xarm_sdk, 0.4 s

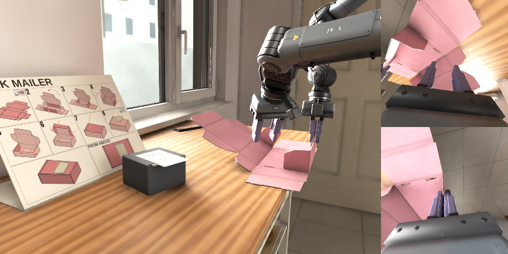R 259 -70 799, 0 17 -98, -100 -4 -1, 8. L 360 172 846, 25 -35 -90, 79 61 -2, 40. Base. Camera 135 974 1034, 49 -85 -20, -87 -50 0
right.set_servo_cartesian([259.3, -69.9, 799.0, -179.5, 10.0, -87.7])
right.set_gripper_position(72)
left.set_servo_cartesian([360.4, 171.6, 846.4, -178.7, 25.3, 128.4])
left.set_gripper_position(365)
base.move(0.0, 0.0, 0.0)

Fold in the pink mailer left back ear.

right.set_servo_cartesian([259.2, -70.0, 798.5, -179.8, 9.9, -87.6])
right.set_gripper_position(0)
left.set_servo_cartesian([381.7, 191.1, 832.1, -163.2, 20.4, 142.4])
